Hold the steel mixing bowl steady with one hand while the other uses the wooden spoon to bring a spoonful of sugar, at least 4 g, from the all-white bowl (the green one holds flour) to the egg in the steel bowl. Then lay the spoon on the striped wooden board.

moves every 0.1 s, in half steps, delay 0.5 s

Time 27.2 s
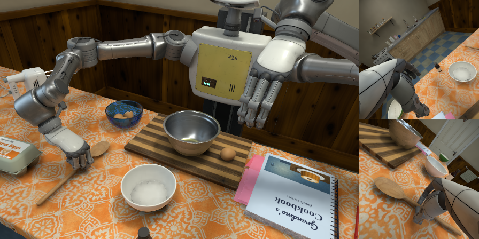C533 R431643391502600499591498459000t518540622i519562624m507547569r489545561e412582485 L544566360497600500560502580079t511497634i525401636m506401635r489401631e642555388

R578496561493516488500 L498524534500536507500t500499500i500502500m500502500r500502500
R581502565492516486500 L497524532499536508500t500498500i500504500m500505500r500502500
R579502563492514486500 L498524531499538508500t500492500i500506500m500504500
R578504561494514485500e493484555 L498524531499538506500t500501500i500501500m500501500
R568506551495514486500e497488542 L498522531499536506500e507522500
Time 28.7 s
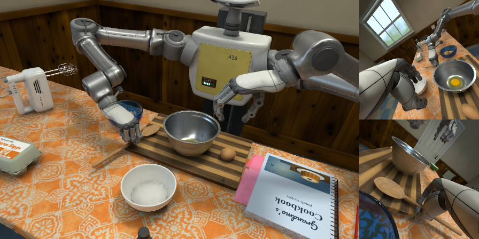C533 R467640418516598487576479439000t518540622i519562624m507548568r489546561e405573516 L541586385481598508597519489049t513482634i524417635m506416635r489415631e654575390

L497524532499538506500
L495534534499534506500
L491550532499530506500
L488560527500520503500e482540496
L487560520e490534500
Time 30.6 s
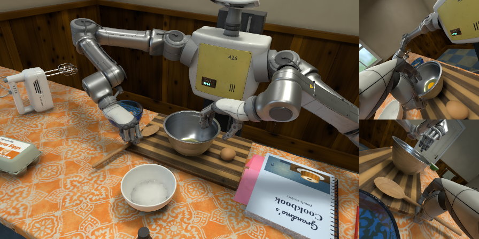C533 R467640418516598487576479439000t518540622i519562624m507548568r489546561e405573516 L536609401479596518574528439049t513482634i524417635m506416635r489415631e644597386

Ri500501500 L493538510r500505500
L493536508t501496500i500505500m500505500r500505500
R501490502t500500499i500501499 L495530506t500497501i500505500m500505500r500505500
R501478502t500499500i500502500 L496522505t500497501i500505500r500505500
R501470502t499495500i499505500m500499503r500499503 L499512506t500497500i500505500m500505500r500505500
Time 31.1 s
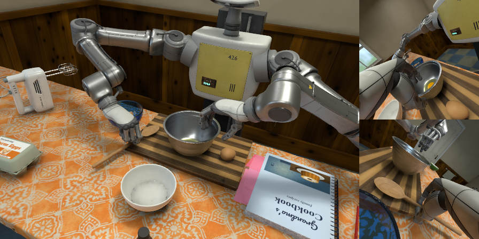C533 R467640418516598487576479439000t518539622i519563624m507548568r489546561e405573516 L536612402479596518574527439045t514480634i524419635m506419635r489418631e644598387

R501468502t499493500i499506500m500499506r500499506 Lt501495500i500505500m500505500r500505500
R501474502t499494500m500501508r500498507 Lt501495500i500505500r500505500
R501484502m500500507r500499506 Lt501496500i500505500m500505500r500505500
Rm500500506r500499504 Lt501496500i500505500m500505500r500505500
Rm500499504r500500503 Lt501495500i500505500r500505500
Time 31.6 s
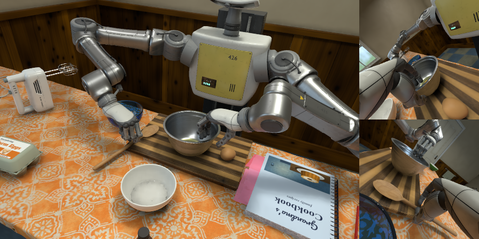C533 R467636418516598487576479439003t518538622i519565624m507548568r489545561e405572516 L534619403479596518574528439033t514476634i524427635m506426635r489426631e644603387

Li500505500m500505500r500505500
Rm500500502 Lt501496500i500505500m500505500r500505500
Lt501496500i500505500m500505500r500505500
Rt499498502i499503503 Lt501496500i500505500m500505500r500501500
Rt497489509i498515510 Lt501496500i500505500m500505500
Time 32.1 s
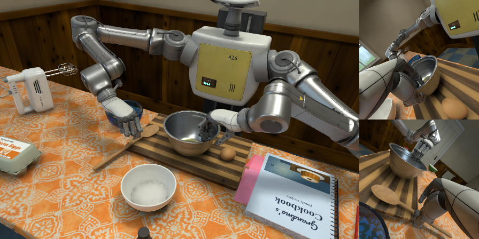C533 R467633418516598487576479439010t517532622i518570624m507547578r489543570e405570517 L534619403479596518574528439018t515469634i524435635m506433635r489434631e644603387

Rt495473513i498530512 Lt501496500i500505500m500505500
Rt493465509i498532508 Lt501496500i500501499m500504500
Rt495469502i501525501 Lt500499500i500503499m500501500r500501500
Ri501513498 Lt500496499i499504499m500501499
Li499504499
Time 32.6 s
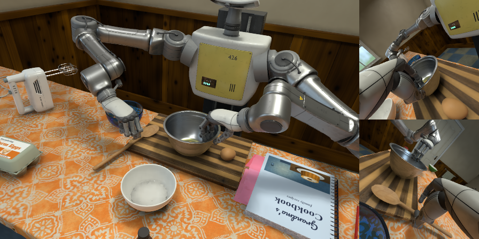C533 R467633418516598487576479439016t516529625i517575628m507547580r489544571e405570517 L534619403479596518574528439005t516463634i525441636m506441635r489437632e644603387

Lt501495499i499505499m500502499r500501499
Lr500501499
Rt500502500i500499500 Lt501492498i499505498m500503499
R502498499502500499500t501506501i500496501
R499498496506500498500t501509501i500493501 Lt501491497
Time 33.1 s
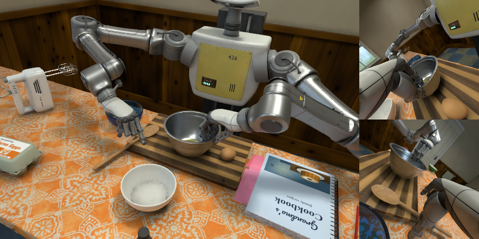C533 R467633418516598487576479439072t509491633i516612634m507547580r489544571e405570517 L534619403479596518574528439002t517462635i525443636m506442636r489438632e644603387

R497498492510500497500t502510501i500491501 Lt501492497
R493500490512498496500t502511500i500490500
R492500486514498495500t502509500i500490500
R491500484516498495500t502509500i500490500
R490498483519498496500t502509500i500489500
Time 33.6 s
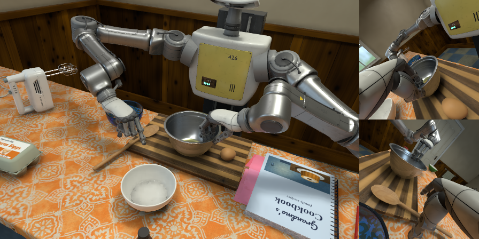C533 R467633417517598489576480439065t510496634i516608635m507547580r489544571e405571516 L534619403479596518574528439001t517461634i524444636m507443635r489439631e644603387

R490498483519498496500t502510500i500489500
R490498483518498494500t502509500i500489500
R491500484518498494500t502509500i500489500
R490500483519498496500t501508500i500489500e511504454
R490500483519498496500t501507500i500495500 Lt500493498
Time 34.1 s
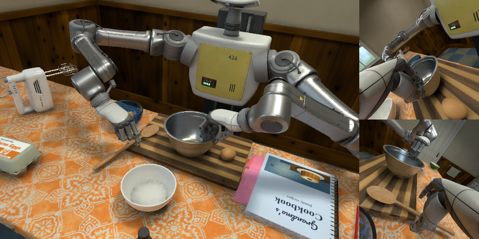C533 R465633414521598503577485437042t512511634i516591636m507547580r489544571e406573508 L534619403479596518574528439001t517461634i524444636m507443635r489439631e644603387

R490500483518498494500t499498500i500497500
R491502484518498494500t500503499i501492499m500500498r500500499
R491502484519498496500t500501500i500498500m499500500r500500501
R491500484519498496500t500501500i500499500
R489504486515498496500t500505499i500498499m500501500r500500499
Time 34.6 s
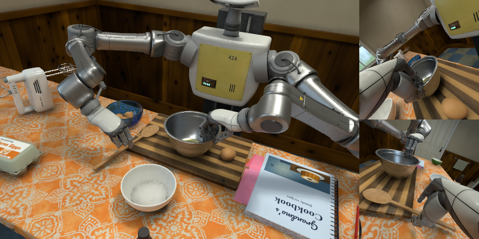C533 R462634410526594520577492437021t514524634i516575636m507547580r489544571e408575497 L534619403479596518574528439001t517461634i524444636m507443635r489439631e644603387

R493510490512498496500t500503500i499501500m500500501r500499500
R496514495509498498500r500499500 Lt500493498i500504499
R499514498m500500501r500500501 Lt500493498
R500512500i500501500 Lt500493498
R501512502 Lt500493498
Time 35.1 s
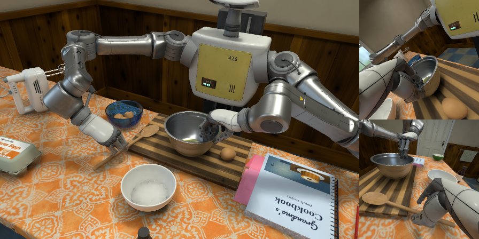C533 R459634406530588536578498438018t514525634i517572635m506547580r489544571e411578487 L534619403479596518574528439001t517461634i524444636m507443635r489439631e644603387

R501510502 Lt500493498
R501510502 Lt500493498
Lt500493498
hold
hold
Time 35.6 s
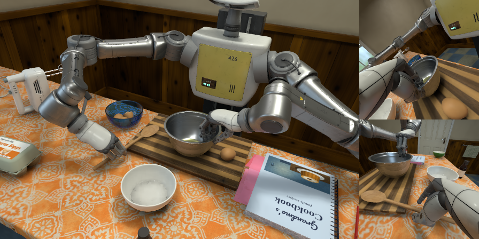C533 R459638405531587539579500438016t515528634i516573635m507547581r489543572e413581484 L534619403479596518574528439001t517461634i525444636m507443635r489439631e644603387

R500504503t500502500i499498500
R501508502t501505500i500495500
R501508502
R501506502t501504500i501495500
Rt500503500i500495500
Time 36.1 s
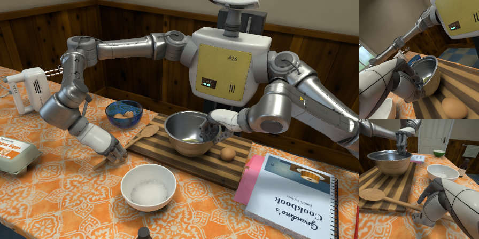C533 R459640405531587539579500438016t515528634i517573635m507547581r489543572e413582484 L534619403479596518574528439001t517461634i525444636m507443635r489439631e644603387

Rt500503500i500495500
Rt500503500i500495500
Rt501504500i501495500
Rt501504500i501495500
Rt501504500i501495500
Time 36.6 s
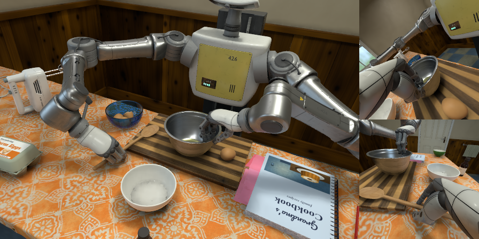C533 R458642405531587539579500438008t516533634i517567636m507547581r489543572e413583484 L534619403479596518574528439001t517461634i525444636m507443635r489439631e644603387

Rt500504500i500495500
Rt500504500i500495499
Rt499500500i500498499
Rt500507498i501492497m500500498r500500499
Rt501514495i502487495m500500496r500500497
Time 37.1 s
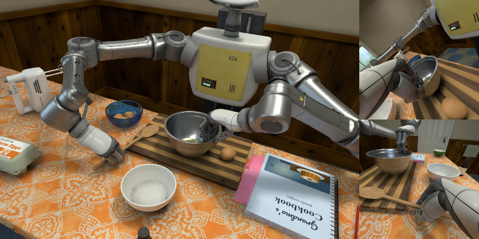C533 R458642405531587539579500438000t517539634i518560636m507547581r489543572e413583484 L534619403479596518574528439001t517461634i525444636m507443635r489439631e644603387

Rt501515494i502486494r500500497
R501496502t501514495i502487495m500500497r500500497
R500486500t501513496i502487495m500500497r500500497
R498470497t501513496m500500497r500500497e503484488
R488452487500496500500t501513495m500500497r500500497e511476482
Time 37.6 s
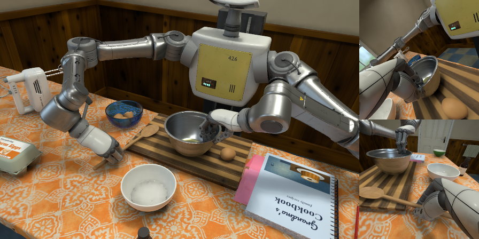C533 R458642405531587539579500438000t517541634i518555635m507547579r489543570e413583484 L534619403479596518574528439001t517461634i525444636m507443635r489439631e644603387

R479440478497496502500t501514495i502486495m500500497r500501497
R470436477490508507500t501514495m500500497r500501497 Lt500493498i499505498
R465436486487520512500t501515495i503485494m500500497r500501497
R462440496484528515500t502517494i503484493m500500497
R465442496482530516500t502518494i503484493m500501497r500501498
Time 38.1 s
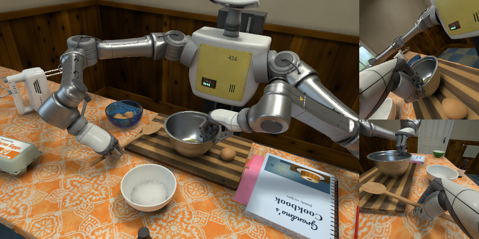C533 R457636404530587539579500439000t517542634i518554635m507547574r489544565e413579483 L534619403479596518574528439001t517461634i525444636m507443635r489439631e644603387

R466444495482532516500t502519494i501484493
R468446494482530516500t502519494r500502499e492458549
R470448493484530515500t502519494e495458544
R477450492485532516500t502519493i503482492
R486456491488532517500t502519493
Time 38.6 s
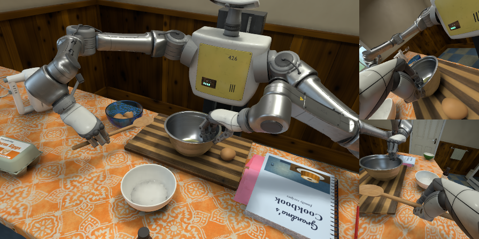C533 R448621399526594524568500426000t517542634i520553635m507548569r489545561e411570491 L534619404479596518574528439001t517461634i525444636m507443635r489439631e644603387

R493458488489532518500t502520492i503481491
R504464485493532520500t503522491i503479490
R511468482496534521500t502523491
R517472480499534518500t503522491
R522476479499534518500t503522491
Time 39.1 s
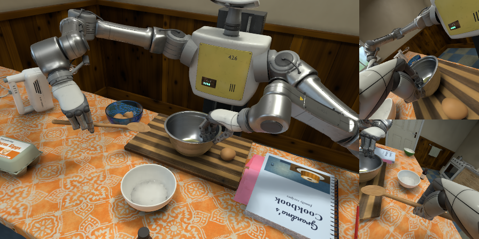C533 R440608396516599504544497410000t517542635i520553635m507548568r489547560e409559502 L534619403479596518574528439001t517461634i525444636m507443635r489439631e644603387

R524478479500534520500t503522491
R524476479500532520500t503522491
R524476479502532519500t503522491
R524476479502534519500t503522491
R523478478501534522500t503522491e535472436
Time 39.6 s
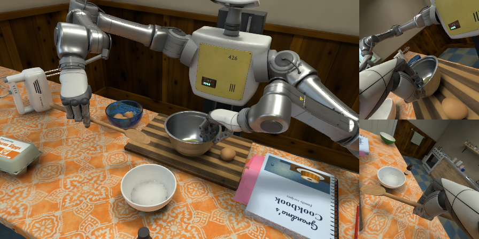C533 R442601390499600499515499401000t517542634i518553635m507548568r489547560e412552501 L534619403479596518574528439001t517461634i525444636m507443635r489439631e644603387

R523478478501534522500t503522491
R523478480502530519500t503522491
R518482484502526516500t503522491
R512486489501520512500t503522491 L500498503
R506492495500512507500t503522492
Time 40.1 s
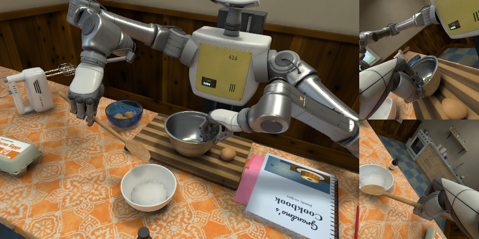C533 R447595384481598503485500401000t517542634i518553635m507548568r489547560e418546488 L534619403479596518574528439001t517461634i525444636m507443635r489439631e644603387

Rt503522492
Rt503522492
R500498503t503522491
Rt503522491
R501502502t503522491
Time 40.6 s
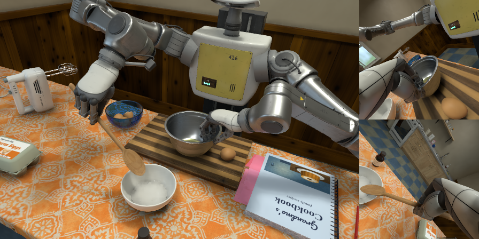C533 R451591380470595509465498406000t517542634i518553635m507548568r489547560e426541476 L534619403479596518574528439001t517461634i525444636m507443635r489439631e644602387

R509516498500498507500t503522491i504478490
R515534496502498513500t503522491
R518546494505498516500t503522491
R516550495505496514500t503523491
R512544499t503524491e510514477
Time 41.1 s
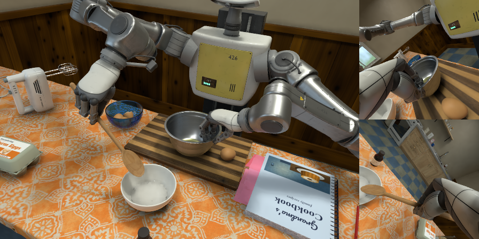C533 R451591380470595509465498406000t517542634i518553635m507548568r489547560e426541476 L534619403479596518574528439001t517461634i525444636m507443635r489439631e644603387

R504536502t503524491e502514489
R501530502496500495500t503524491
R500532503496500491500t504524491
R500532503492500486500t504524491
R500532503491500482500t504524491
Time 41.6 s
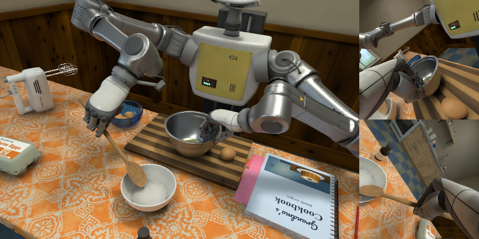C533 R454602378459591512467498406000t517542635i519553635m507548568r489547560e429545469 L534619403479596518574528439001t517461634i525444636m507443635r489439631e644603387

R500532503489500478500t504524491
R500532503488500477500t504524491
R501532502486500475500t504524491
R503532500486500475500t504524491
R503530500487500472500t504524491
